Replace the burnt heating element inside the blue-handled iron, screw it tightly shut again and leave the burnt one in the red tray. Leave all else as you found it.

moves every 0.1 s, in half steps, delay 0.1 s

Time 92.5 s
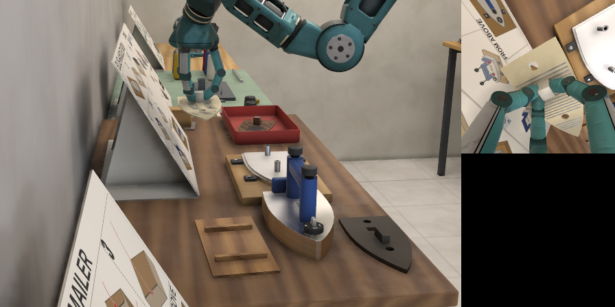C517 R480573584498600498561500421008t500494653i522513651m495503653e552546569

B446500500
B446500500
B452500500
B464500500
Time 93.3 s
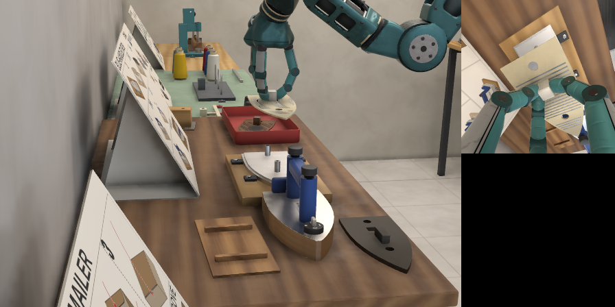C517 R515571581496600498561501421008t500495653i522513651m495503653e585546566

hold
hold
hold
hold
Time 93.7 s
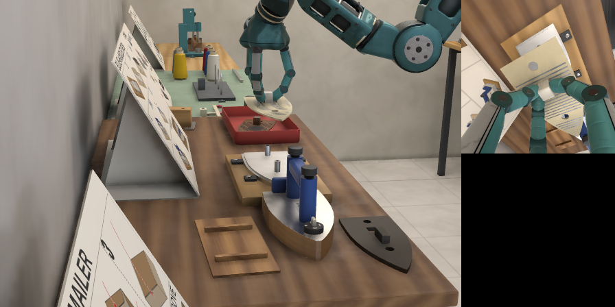C517 R514572581497600498561501421008t500495653i522513651m495503653e584546566

hold
hold
hold
R502510500
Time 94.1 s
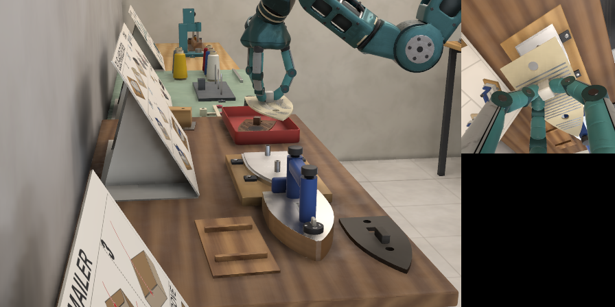C517 R514572581497600498561501421008t500495653i522513651m495503653e584546566

R504524500
R504546500
R502562500
R504570500
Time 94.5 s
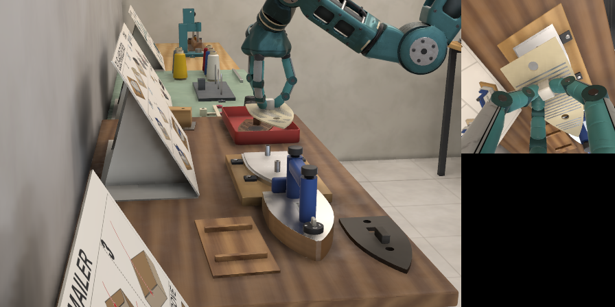C517 R514578581497600498561501421008t500495653i522513651m495503653e587547566

R504568500
R504552500
R502534500
R500518500
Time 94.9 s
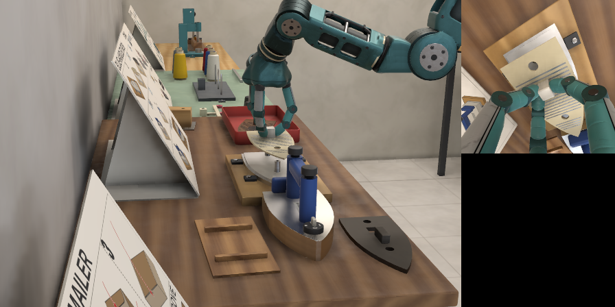C517 R515592581497600498561500421008t500495653i522513651m495503653e591550566

R500508500t500527481i471483481m533481470
R500502500t500524484i475485485m529483475
hold
hold
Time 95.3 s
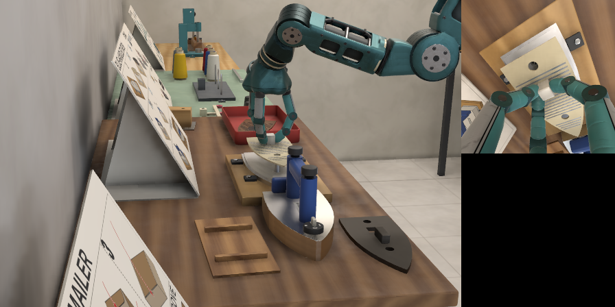C517 R515595581497600498561501421008t500494653i522513651m495503653e592550566

R502504500498502502500
R504508502496502502500
R502510502
R500510500
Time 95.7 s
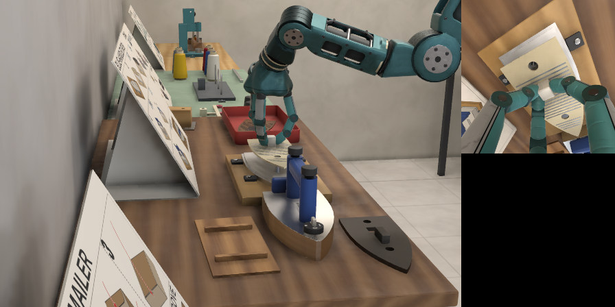C517 R515596581496600497560500420008t500494653i522513651m495503653e593551566

R500512500
R500512500
R500508500
hold
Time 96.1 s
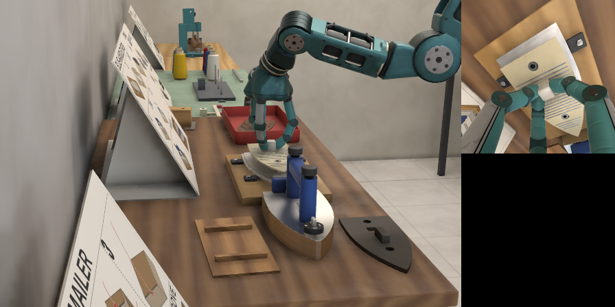C517 R515598581496600497560500420008t500494653i522513651m495503653e593551566

hold
hold
R500504500
R500510500
R500516500
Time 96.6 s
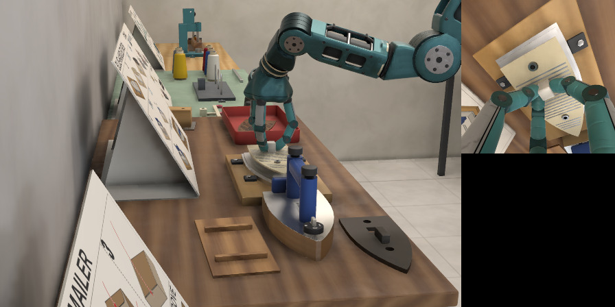C517 R515599581496600497560500420008t500494653i522513651m495503653e594551566

R500516500
R502512500
R502506500
R500502500
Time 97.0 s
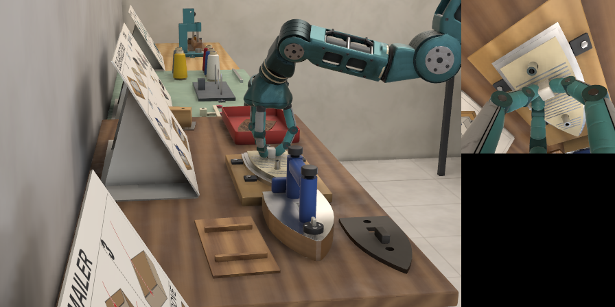C517 R515602581496600497560500420008t500494653i522513651m495503653e594551566

hold
hold
R500500500t500507495i493496496m513492490
Rt500495499i510506499m497502499
hold
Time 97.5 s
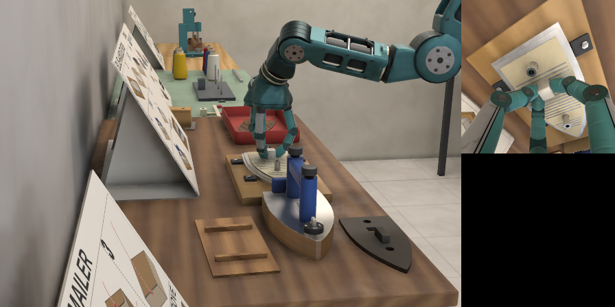C517 R515603581496600497560500420010t500493653i523514651m494503653e594551566

Rt500497500i510506499
Ri512507500m498501500
Ri507504501
Ri503502501
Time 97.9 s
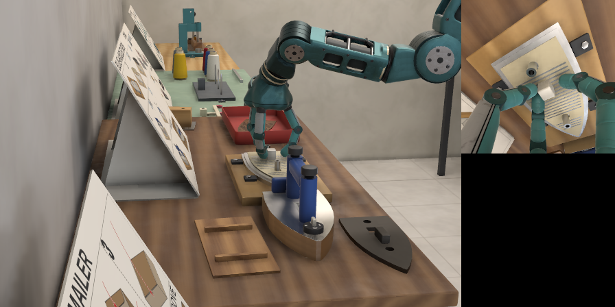C517 R515602581496600497560500420025t500489652i537521650m491505652e594551566

Ri499500501
hold
Ri499499501
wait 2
R500498500
R498494500
R498486498500500502500
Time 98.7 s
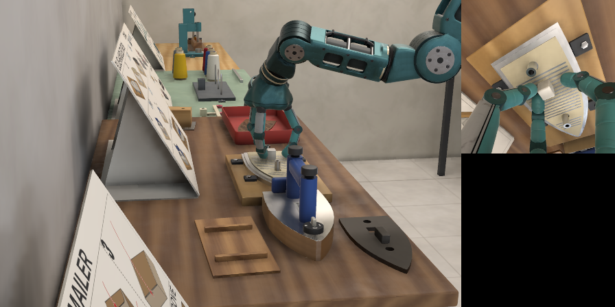C517 R515602581496600497560500420026t500489652i537521652m491505652e594551566

R500476496500500504500
R507462485501502512500
R517454472500502524500
R532454451500504540500
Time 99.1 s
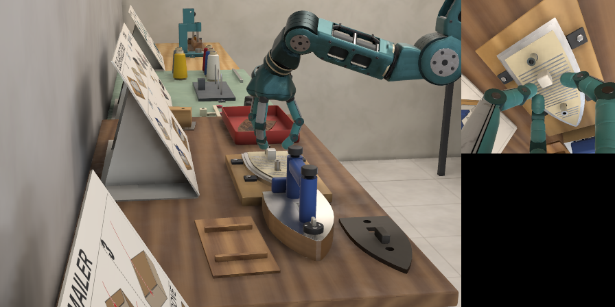C517 R516596579489599497559505419026t500489652i537521652m491505652e596552565

R546456431497504555500
R557464418492504561500
R564472410486502562500
R565482405481498552500
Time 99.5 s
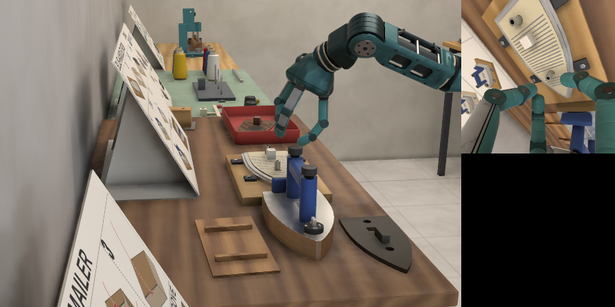C517 R525587564450587495550524417026t500489652i537521652m491505652e621558563

R561490406478494540500
R559498404476492524500
R557504400477488508500
R553510399483486490500
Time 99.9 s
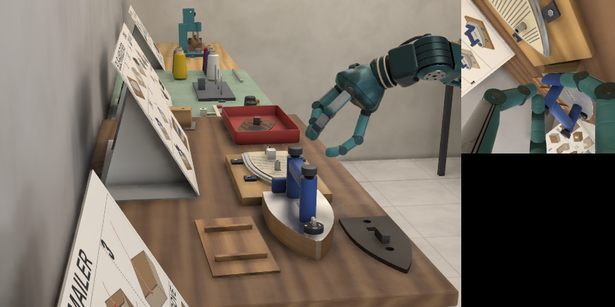C517 R538584542430569481547524415026t500489652i537521652m491505652e642557572

R547518399489488473500
R538524394500490456500
R532532393511490445500
R524538393520492440500
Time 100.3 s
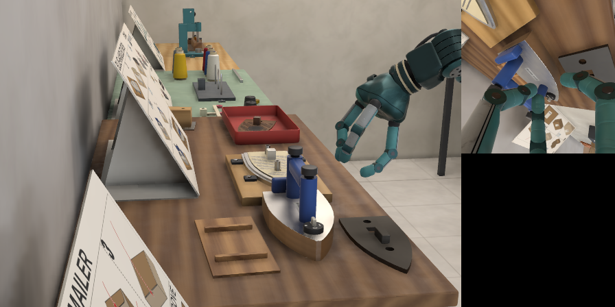C517 R548588520450582473557508418026t500489652i537521652m491505652e634558570

R519542398528494439500
R514540410531498445500
R510534431530500455500
R506524455521500470500
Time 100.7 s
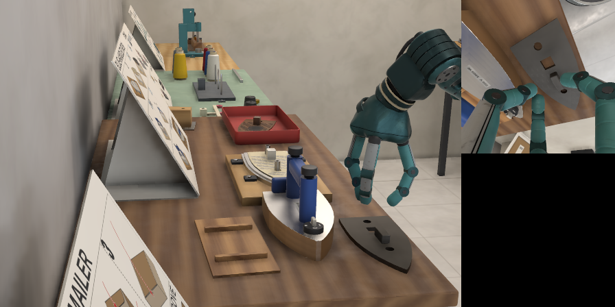C517 R553598500488599491560500420026t500489652i537521652m491505652e613555545

R504514478513500485500
R503506492505500493500
hold
R500500500
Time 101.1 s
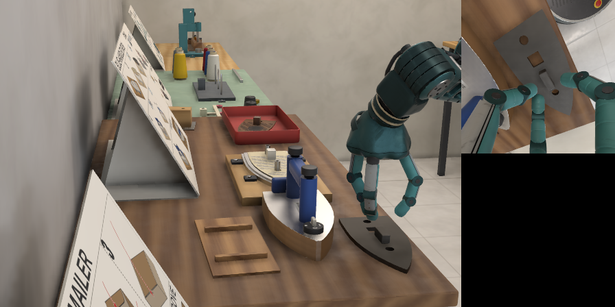C517 R554601496500600500560500420026t500489652i537521652m491505652e605549534

hold
R500502500t500503500i498499500m502499500
R500514500t500505500i496498500m504498500
R500526500t500505500m504497500
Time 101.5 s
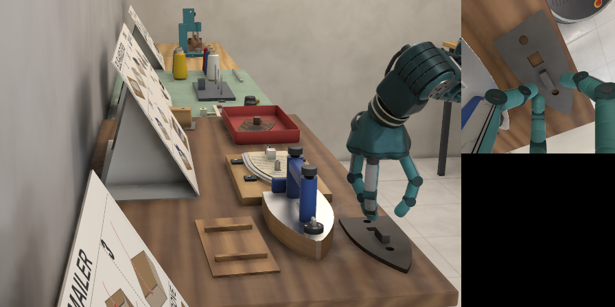C517 R554601496499600500560500420024t500491653i536521652m491505653e605549534

R500530500t500504500i496498500m504497500
R500528500i496498500
R502522500i496498500
R504516502i496498500
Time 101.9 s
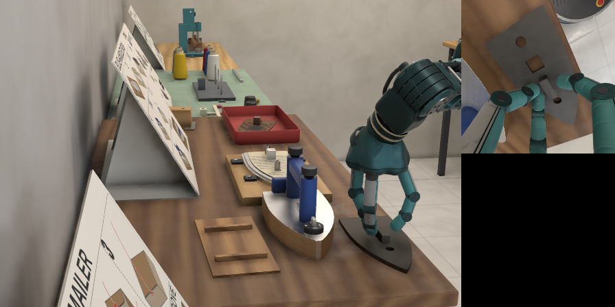C517 R554608496500600500560500420018t500493654i531518652m493504654e605549534

R504510502i496498500
R504504500i496498500
Ri496498500
Ri496498500
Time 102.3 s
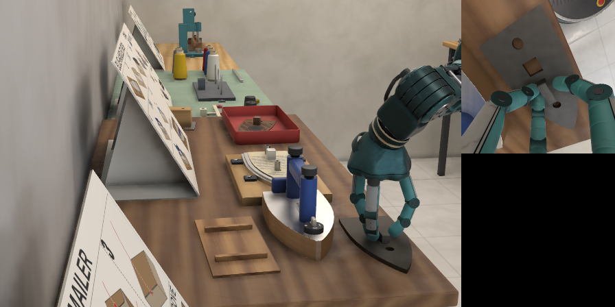C517 R555609496499600500560500420014t500493654i527515652m493504654e606550534

R500502502500500498500i496498500
Ri496498500
Ri496498500
Ri496498500
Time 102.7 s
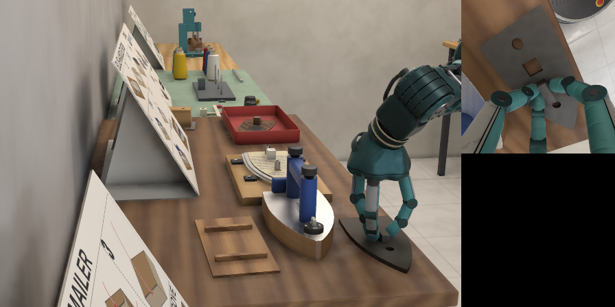C517 R555609496500600500560500420010t500493654i522513652m493504654e606550534

Rt500509495i493496497m511494493
Rt500522486i477486486m527484479
Rt500533475i464479472m539478461
R500498500t500536471i461477467m541476454
R500494500t500531477i467481475m537479463
R500490500t500528480i470483479m534480468
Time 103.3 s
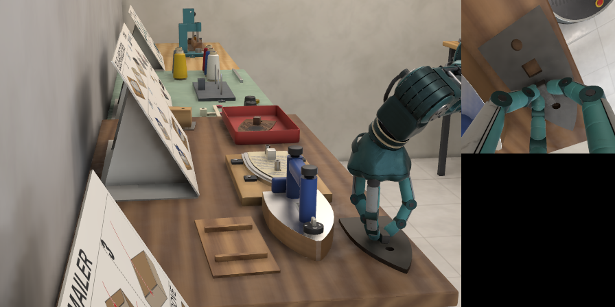C517 R555610496500600500560500420005t500495653i519511651m495503653e606550534

R500480500t500531477i467481475m537479463
R500472500t500534473i464479470m540477457
R500470500t500535472i462478469m541476455
R500468500
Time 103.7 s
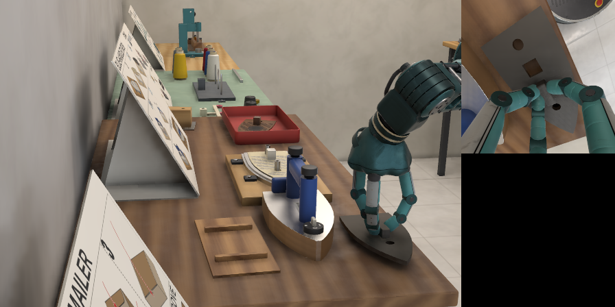C517 R555607496500600500560500420005t500495653i519511651m495503653e606550534

R500474500
R500484500
hold
R500494500
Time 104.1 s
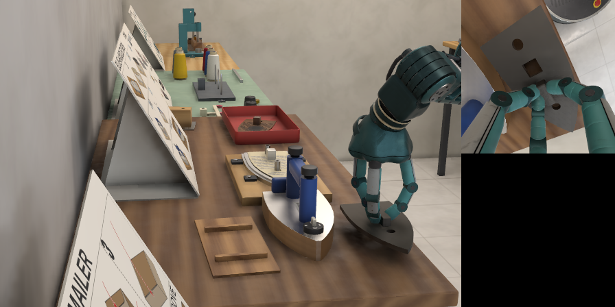C517 R555602496500600500560500420005t500495653i518511651m495503653e606550534

hold
hold
R505490510496500502500
R508484521493498507500
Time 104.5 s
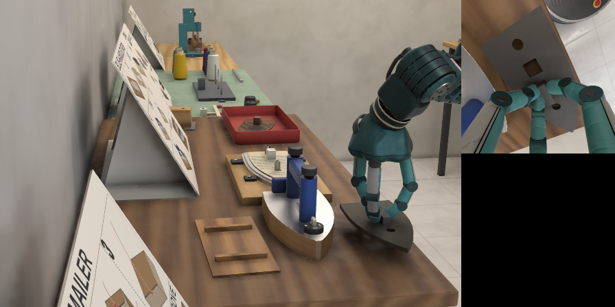C517 R555602496500600499560500420005t500495653i518511651m495503653e606550534

R516474541485498513500
R520462560480498518500
R520456583478498524500
R515452597479498528500
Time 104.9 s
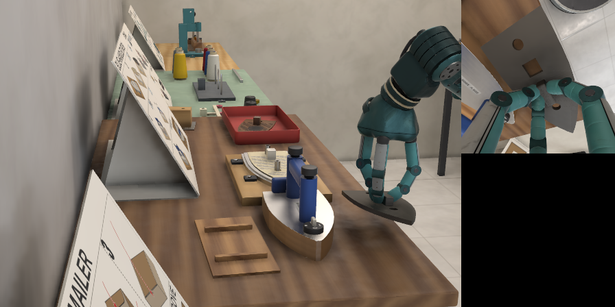C517 R558596506489599487562497421005t500495653i518511651m495503653e614555546

R502454604483500530500
R486458606489502529500
R469468601498504522500
R455476599505506516500
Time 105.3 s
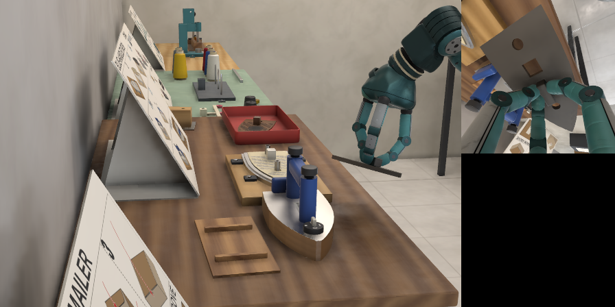C517 R557587529468592476562501421005t500495653i518511651m495503653e631558567

R441484594513508509500
R430490589516506502500
R421498584520504494500
R415504578519504484500
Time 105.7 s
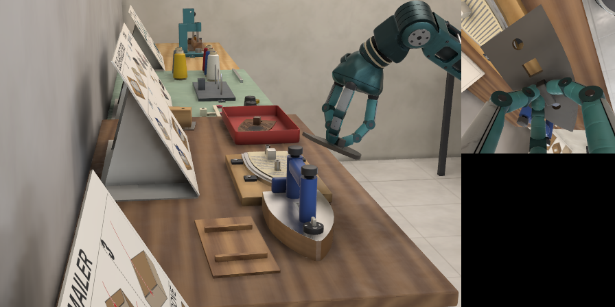C517 R543585549464592486558511420005t500495653i518511651m495503653e633558566

R411508575518502476500
R410514571515500472500
R417520562513500471500
R430522551510500473500
